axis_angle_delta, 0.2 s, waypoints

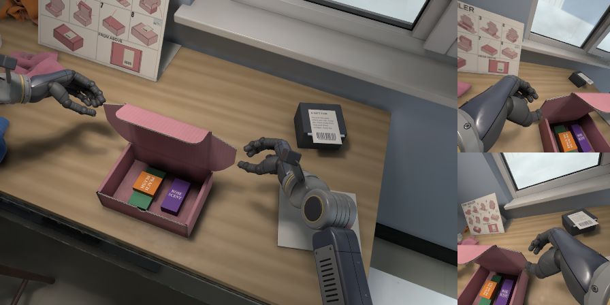R 552 -142 173, 1 81 -59, 100 -3 -3, 24, tips 15 28 125, 23 66 125, 6 67 125, -10 40 66, -22 40 59. L 535 227 172, 10 -80 -59, -99 -14 2, 24, tips 15 -28 124, 21 -66 126, 4 -66 125, -12 -67 121, -27 -68 109. Base. Camera 122 -223 807, 55 16 -82, 38 -92 8

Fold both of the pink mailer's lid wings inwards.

right position: 0.2 1.8 -0.1; rotation: -0.01 0.74 0.67 0.7; gripper: 1.4; thumb: 0.0 0.6 0.0; index: 0.0 -0.5 0.0; middle: 0.0 -0.4 0.0; ring: 0.0 0.0 0.0; little: 0.0 -0.1 -0.1
left position: 0.3 -1.7 0.0; rotation: -0.01 0.48 -0.88 1.1; gripper: 1.5; thumb: 0.0 -0.4 0.0; index: 0.0 0.6 0.0; middle: 0.0 0.4 0.0; ring: 0.0 0.4 0.0; little: 0.0 0.4 0.1
base: 0.0 0.0 0.0
